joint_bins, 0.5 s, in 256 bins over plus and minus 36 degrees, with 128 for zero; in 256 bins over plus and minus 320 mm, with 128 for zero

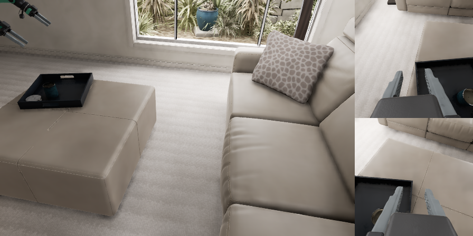R joints 14 0 93 14 -48 -19, 439 -264 864, 72 0 -69, 0 -100 0, 40. L joints -10 0 93 -11 -48 15, 437 152 863, 72 1 -70, 1 -100 0, 40. Torso joints 441. Base. Camera 1187 -1709 1353, 9 80 -60, 100 -9 2

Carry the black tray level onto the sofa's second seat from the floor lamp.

128 128 127 128 129 128 127 128 128 127 128 129 128 127 110 128 128 128
